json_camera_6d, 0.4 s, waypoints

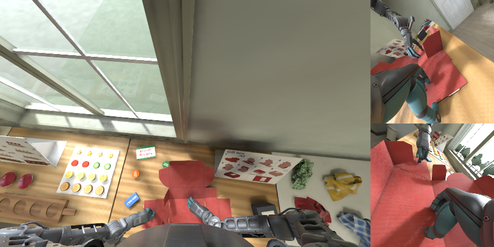R 64 537 805, 2 32 95, -87 -46 17, 50, tips 15 15 124, 21 80 125, 4 80 125, -12 81 121. L -245 576 807, 6 16 99, -99 12 4, 33, tips 15 -13 109, 15 -80 111, 6 -43 74, -10 -40 66. Base. Head 0 69. Camera 963, 0 -36 -93
{"right": {"position": [0.064, 0.537, 0.805], "rotation": [-0.489, 0.830, -0.268, -0.872, -0.459, 0.169], "gripper": 0.050, "thumb": [0.015, 0.015, 0.124], "index": [0.021, 0.080, 0.125], "middle": [0.004, 0.080, 0.125], "ring": [-0.012, 0.081, 0.121]}, "left": {"position": [-0.245, 0.576, 0.807], "rotation": [0.112, 0.980, -0.162, -0.992, 0.120, 0.041], "gripper": 0.033, "thumb": [0.015, -0.013, 0.109], "index": [0.015, -0.080, 0.111], "middle": [0.006, -0.043, 0.074], "ring": [-0.010, -0.040, 0.066]}, "base": [0.000, 0.000, 0.000], "head": [0.000, 1.199]}

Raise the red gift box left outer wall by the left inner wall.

{"right": {"position": [0.073, 0.540, 0.809], "rotation": [-0.490, 0.834, -0.254, -0.871, -0.458, 0.178], "gripper": 0.066, "thumb": [0.017, 0.002, 0.124], "index": [0.021, 0.085, 0.126], "middle": [0.004, 0.080, 0.125], "ring": [-0.012, 0.081, 0.121]}, "left": {"position": [-0.244, 0.577, 0.807], "rotation": [0.114, 0.980, -0.163, -0.992, 0.123, 0.041], "gripper": 0.033, "thumb": [0.015, -0.013, 0.109], "index": [0.015, -0.079, 0.111], "middle": [0.006, -0.043, 0.075], "ring": [-0.010, -0.040, 0.066]}, "base": [0.000, 0.000, 0.000], "head": [0.000, 1.198]}
